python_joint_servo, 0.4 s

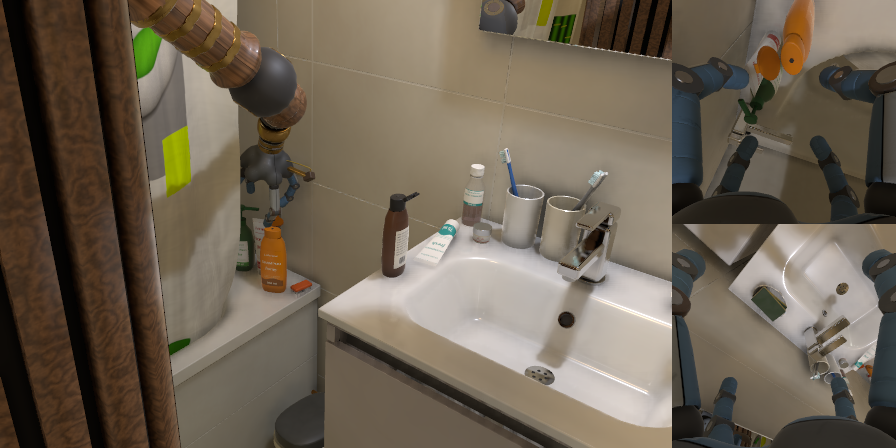R joints -24 95 93 94 85 87 20, 694 -471 1268, 0 0 -100, 0 100 0, 195, tips 0 -110 179, 109 0 179, 0 109 179, -109 0 179. L joints -12 50 86 54 -66 -54 25, 736 556 816, 7 32 -94, -39 -86 -32, 105, tips 0 63 179, 62 0 179, 0 -62 179, -62 0 179. Torso joints 556. Camera -276 -533 1517, 69 57 -46, 64 -76 2
right.servo_j([-0.415, 1.666, 1.620, 1.638, 1.482, 1.514, 0.353])
right.gripper.move(0.195)
right.move_thumb(0.000, -0.110, 0.179)
right.move_index(0.109, 0.000, 0.179)
right.move_middle(0.000, 0.109, 0.179)
right.move_ring(-0.109, 0.000, 0.179)
left.servo_j([-0.207, 0.876, 1.504, 0.937, -1.160, -0.944, 0.442])
left.gripper.move(0.105)
left.move_thumb(0.000, 0.063, 0.179)
left.move_index(0.062, 0.000, 0.179)
left.move_middle(0.000, -0.062, 0.179)
left.move_ring(-0.062, 0.000, 0.179)
torso.move(0.556)

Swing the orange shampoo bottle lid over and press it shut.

right.servo_j([-0.416, 1.667, 1.620, 1.639, 1.482, 1.514, 0.352])
left.servo_j([-0.033, 0.877, 1.436, 0.670, -1.260, -0.899, 0.716])
left.gripper.move(0.108)
left.move_thumb(0.000, 0.064, 0.179)
left.move_index(0.064, 0.000, 0.180)
left.move_middle(0.000, -0.065, 0.180)
left.move_ring(-0.065, 0.000, 0.179)
